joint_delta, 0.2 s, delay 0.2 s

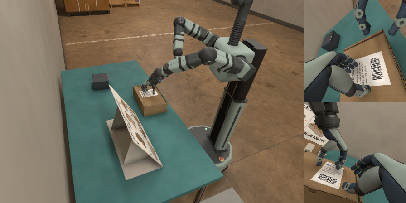R joints 118 20 39 123 8 61 -11, 532 -20 134, 45 45 -77, 88 -8 46, 32, tips 13 17 104, 17 62 105, 4 62 105, -11 62 102. L joints 119 11 30 79 6 -23 -49, 594 57 99, -11 0 -99, -66 74 8, 52, tips 13 -8 105, 18 -71 105, 3 -75 106, -10 -71 102. Torso joints 753. Base. Camera 780 1087 854, -15 -76 -63, -99 16 5

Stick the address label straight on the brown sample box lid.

R603619426508477323446501t500500500i500499500m500500500r500501500 L504505498546498539502498t500500500i500500500m500504499r500500500 B500500500
